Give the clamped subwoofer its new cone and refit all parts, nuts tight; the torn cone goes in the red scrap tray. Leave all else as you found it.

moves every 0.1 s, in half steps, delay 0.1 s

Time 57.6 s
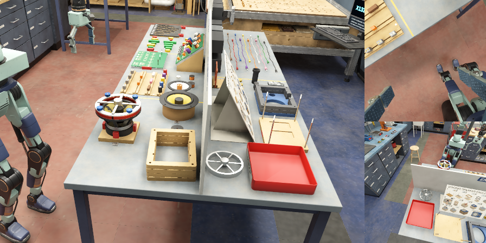C532 R384647651500600500465500406138e315533618

hold
B503498502
B510495506
B521489512
B531484519
B540479524
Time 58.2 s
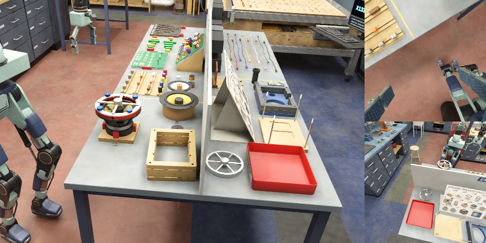C532 R386647650500600500467500406138e318533615

B548476529
B553474532
B557472534
B558471535
B558471535
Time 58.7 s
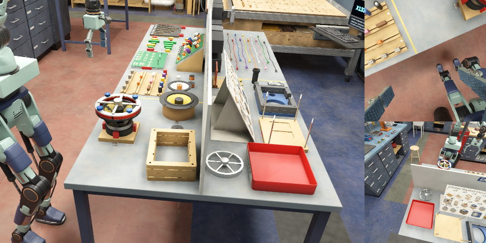C532 R405647640500600500479500402138e339533599

B555473533
B551475531
B545478528
B538481523
B529485517
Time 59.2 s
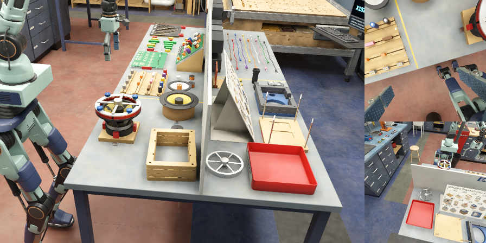C532 R424648632499600500490500400138e364533583

B519490512
B508496505
hold
hold
hold
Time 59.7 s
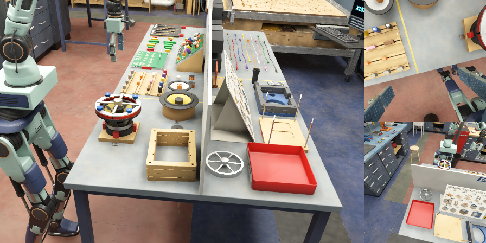C532 R429647631499600500493500400138e373533579

hold
hold
R497494488500512500460
R496490472500528500460
R495490448500548500460
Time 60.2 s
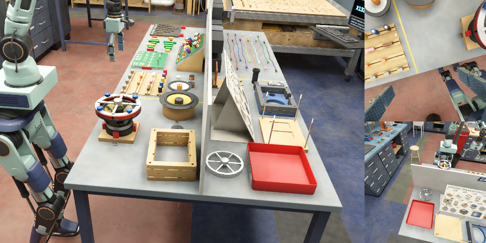C532 R429647629500600500487500401132e371533579

R494494426500564500460
R490498406500580500460
R488500394500592500460
R487500390500596500460
R488500388500598500470
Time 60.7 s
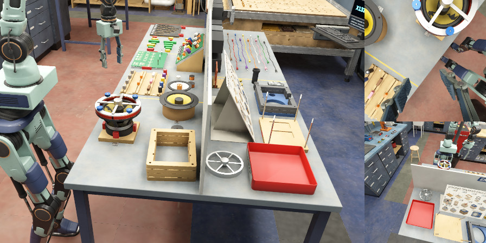C532 R427646609500600500431500427070e359529574

R488500388500598500500
R488500388498598502500
R489500390498598502500
R491500390498596500500
R488500388498596500500
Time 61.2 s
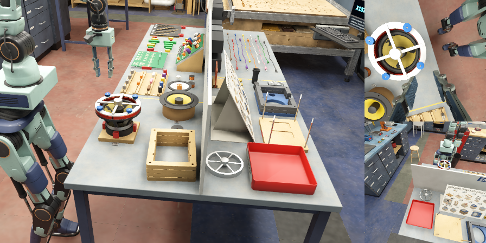C532 R423645578500600501401500513040e349527571

R489502390498596500500
R492512404498586500500
R493520420498574500500
R495524450498554500500
R497526474498534500500
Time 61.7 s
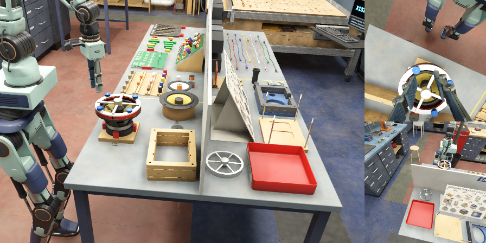C532 R420648549500600501448500585040e349527568

R500516492498516500500
hold
hold
R500500500500500500500
R502502500500504500496
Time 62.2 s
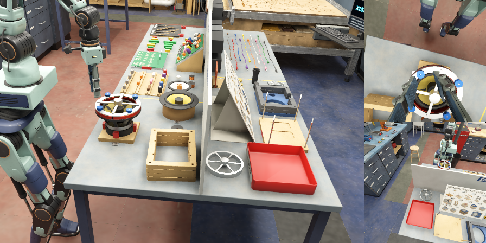C532 R420651547500600500457500590040e352528567

R509508492500520500500
R516514486500534500500
R516526486500534500500
R510538490500524500500
R505544495
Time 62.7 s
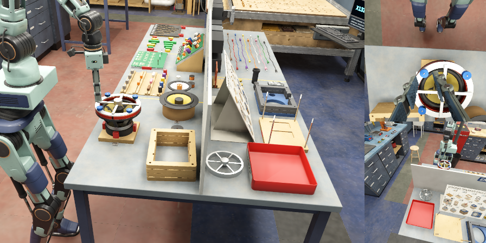C532 R423656545500600500478500598036e357528565

R502544498
R502540500
R500532500
R500518500
R500506500
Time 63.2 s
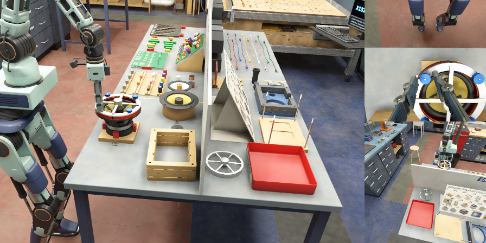C532 R423666544500600500481500598036e366531563

R500500500500502500500
hold
hold
R500500500500500500481
hold
hold
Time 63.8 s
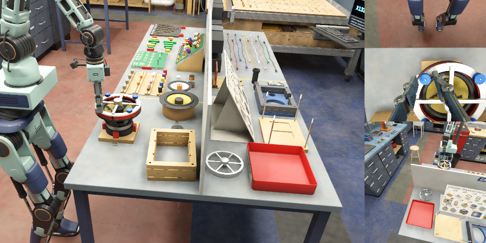C532 R423666544500600500482500598036e366531563

hold
hold
hold
R500500500500492500500
R500500498500450500490
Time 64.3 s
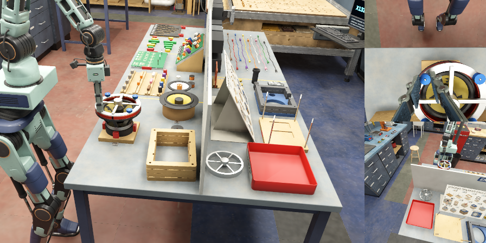C532 R423666544500600500482500598023e366531563

R498500498500406500500
R498500498500388500500
R498500498498386500500
R498500498498386498500
R497500497500386498500
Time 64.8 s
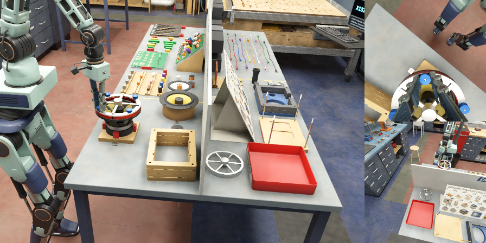C532 R423666545500600500417500556023e366531561

R497500497498384500500
R497500497498384500500e495500485
R497500497498384500500
R499500496498384500500
R499500496498384500500
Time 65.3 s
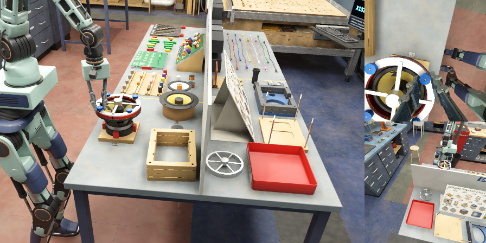C532 R423666545500600500412500453023e365531558

R499500496498384500500
R499500496498384500500
R499500496498384500500
R499500496498386500500
R499500496498384500500e494502483
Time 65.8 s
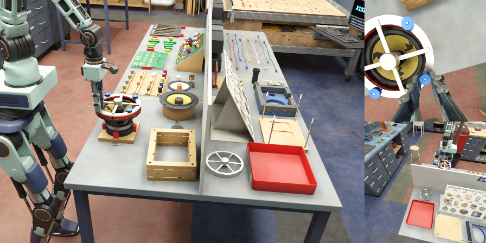C532 R423666545500600501501501400023e364531556

R499500496498384500500
R498502498498384500500
R498502498498384500500
R498502498498384500500
R498502498498384500500e493504477
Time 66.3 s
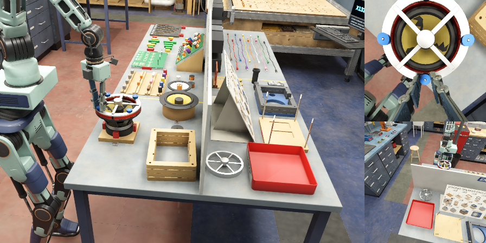C532 R423666544500600501589501454023e363532551

R495502497498386500500
R495502497500384500500
R495502497500386502500
R493502497498384502500
R493502497498394502500
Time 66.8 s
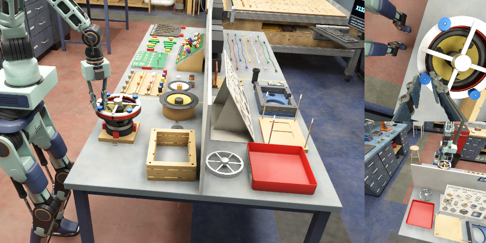C532 R424666545500600500582499558023e361533545

R493502497498434502500
R493504495498476502500
hold
hold
R500500498500500500500
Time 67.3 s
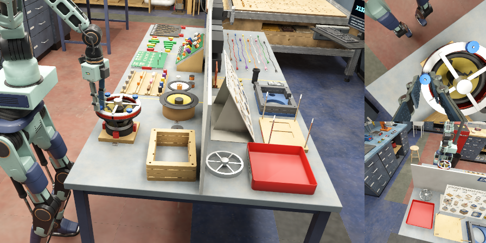C532 R424666545501600500542499591023e360534541

hold
hold
hold
R500500500500500500500
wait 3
R500500500500500500510
hold
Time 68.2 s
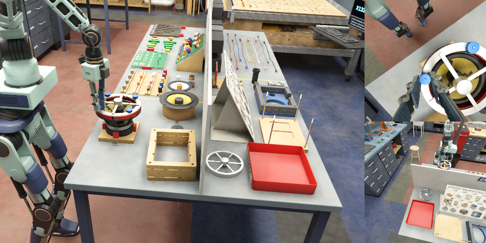C532 R424666545501600500541499591023e360534541

hold
hold
R500500500500502500500
R498500498500534502500
R495502497500580502500
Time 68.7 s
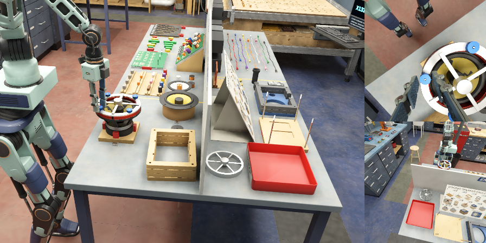C532 R424666545501600500544499590033e360534541

R496502499498610500500
R498500500498616500500
R498500500500618498500
R500500500500616498500
R500500500500616500500
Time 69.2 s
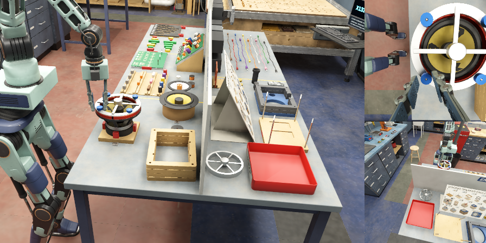C532 R423666544500600500600500508033e362532549

R502498500500618500500
R502498500500618498500
R500500502500618498500
R500500502502618500500
R500500500502616500500
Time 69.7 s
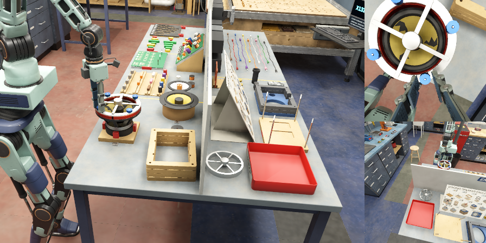C532 R423666545500600500552500415033e363531554

R500500498500618500500
R500500500500618500500
R500500502500616500500
R500500500500616500500
R500500500500618500500
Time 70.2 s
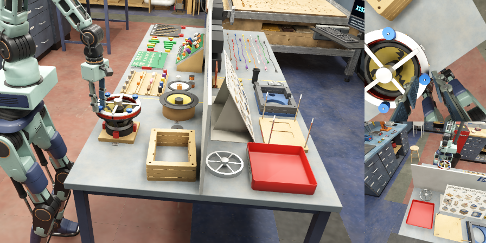C532 R423666544500600500447500415033e364531557

R500500500502616498500
R500500500502618498500
R500500500500618500500
R502500502500616500500
R500500502500616500500
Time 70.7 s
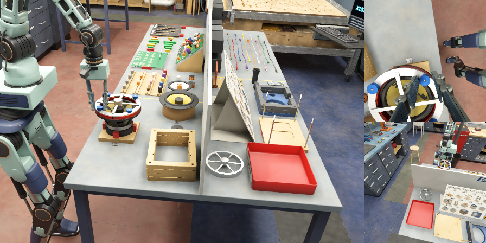C532 R423666544500600500400500510033e365531560

R500498500502618500500
R500498500502616500500
R500500500500616500500
R500502500500616500500
R500500500500586500500
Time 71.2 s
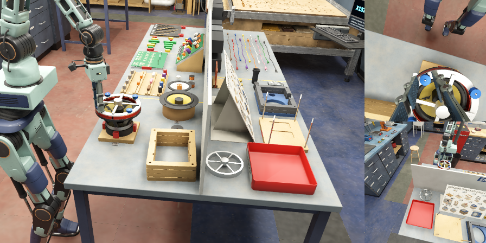C532 R423666544500600500464500593033e366531563

R500500500500540500500
hold
hold
R500500500500498500487
hold
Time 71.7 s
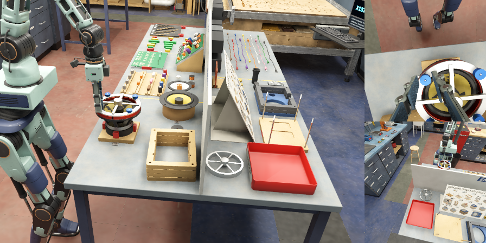C532 R423666544500600500492500600033e366531564

hold
hold
hold
R500500500500500500495
R500500500500490500500
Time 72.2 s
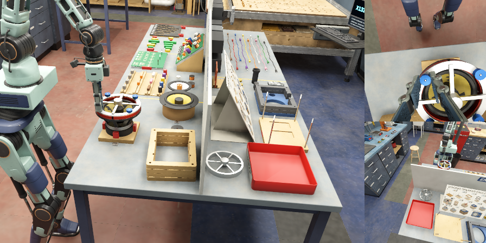C532 R423666544500600500492500600024e366531564

R500500500500448500500
R500500500500406500500e495500487
R500500500500388500500
R500500500498386500500
R498500500498386500500
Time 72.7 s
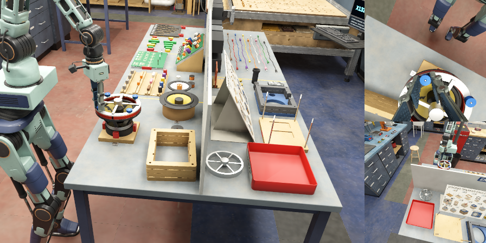C532 R423666544500600500430500571023e365531562

R498500500500386500500
R498500500500386500500
R498500500500386500500
R498500500498386500500
R496500501498386500500
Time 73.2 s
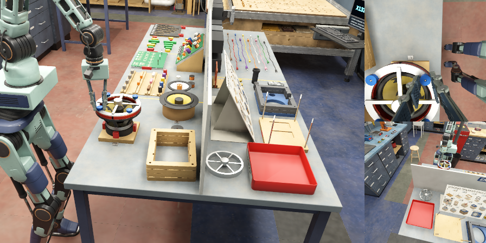C532 R423666544500600500404500472023e365531560

R496500501500386500500e495500485
R496500499500388502500
R496500499498386502500
R496500499498386502500
R496500499498386502500
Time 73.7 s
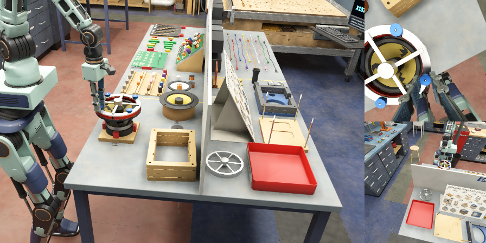C532 R423666545501600500479500402023e364531557

R495500497498386502500
R495500497498386502500
R495500497498386502500e494502483
R495500497498388500500
R495502495498388500500
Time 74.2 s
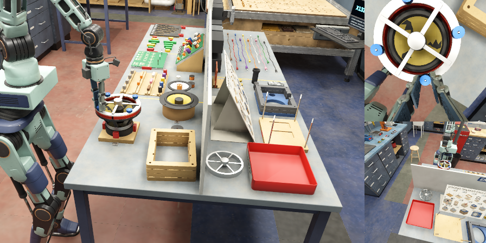C532 R424666545500600501577500436023e363531554

R495502495498386502500
R495502495498386502500
R495502495498388502500e495504475
R495502495498386502500
R495502495498386502500
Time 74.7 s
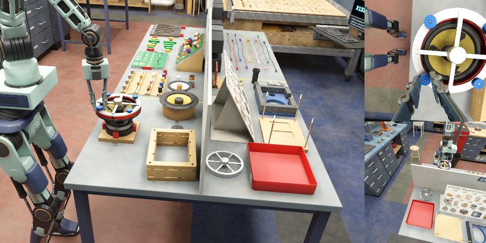C532 R423666545500600500593500536023e362532549

R495502495498384502500
R495502495498386502500
R495502495498398502500e494512460
R495502495498438502500
R495502495500480502500
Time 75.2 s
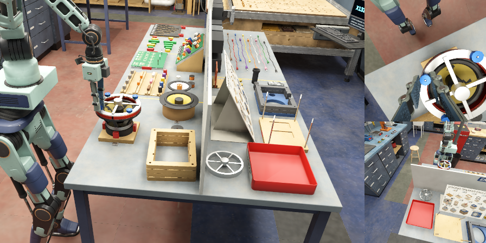C532 R423666545501600500520500598023e360534541

hold
hold
R500500498500500500500
hold
hold
hold
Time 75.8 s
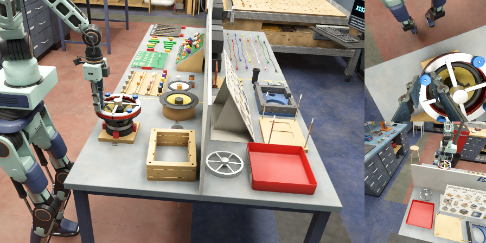C532 R424666545501600500515500599023e359535539

R500500500500500500500
hold
hold
hold
R500500500500500500510
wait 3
R500500500500502500500
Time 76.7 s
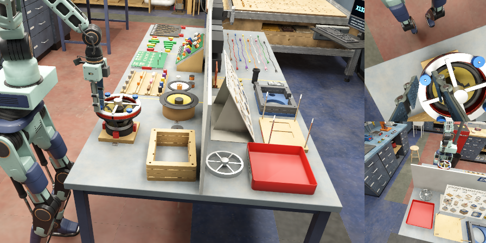C532 R424666545501600500515500599034e359534539

R498500498500538502500
R497502497500586500500
R498502498498610500500
R498500500500616500500
R502500500500616498500
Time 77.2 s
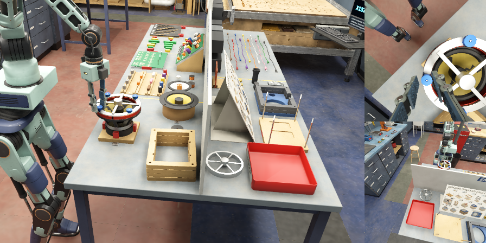C532 R423666544500600500564500577034e361533544

R502500500500616498500
R500498500500616500500
R500498500500618500500
R500500500500616500500
R500500502500616498500
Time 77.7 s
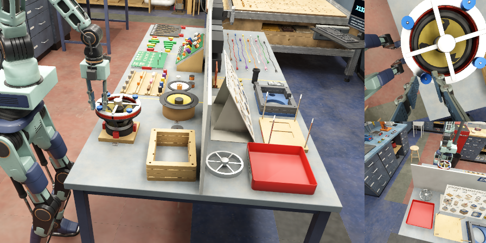C532 R423666544500600500599500489034e362532551

R502500500500616498500
R500500500500616500500
R500500500502618500500
R500500500502616500500
R500500500500618500500
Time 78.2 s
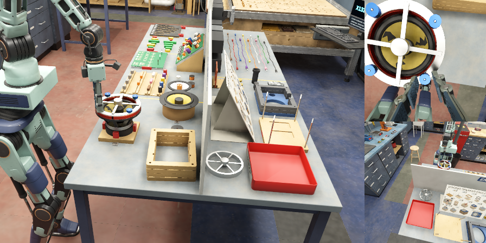C532 R423666544500600500524500403034e363531556

R500500500500618500500
R500500502500616500500
R500500500500616500500
R500500500502618500500
R500500500502616500500
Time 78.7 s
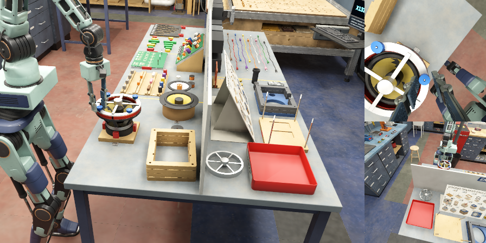C532 R423666544500600500424499435034e365531559

R500500500500618500500
R500498502500616500500
R500498502500616500500
R500500500500616500500
R500500500500618500500
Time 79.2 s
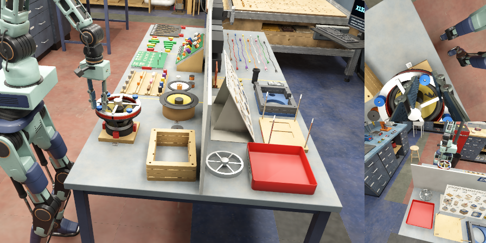C532 R423666544500600500408500539034e365531561

R500500500500616500500
R500500500500580500500
R500500500500534500500
hold
hold
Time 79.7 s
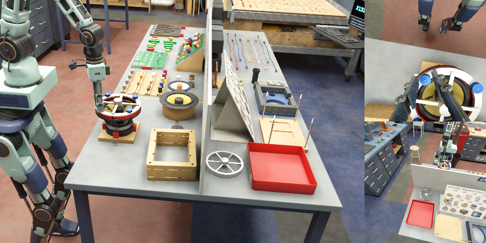C532 R423666544500600500465500594034e366531563

R500500500500498500486
hold
hold
hold
hold
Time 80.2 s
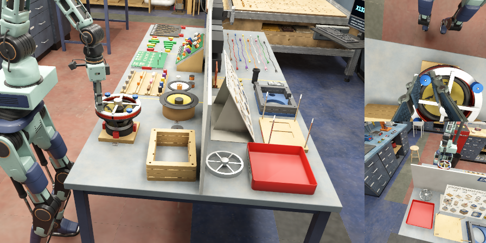C532 R423666544500600500465500594024e366531563

hold
R500500500500486500495
R500500500500442500500
R500500500500400500500
R500500500500384500500e495500485
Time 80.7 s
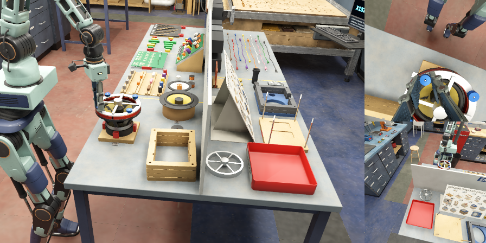C532 R423666544500600500448500585023e366531563

R498500500500382500500
R498500500500384500500
R498500500498384500500
R498500500498382500500
R496500501500382500500
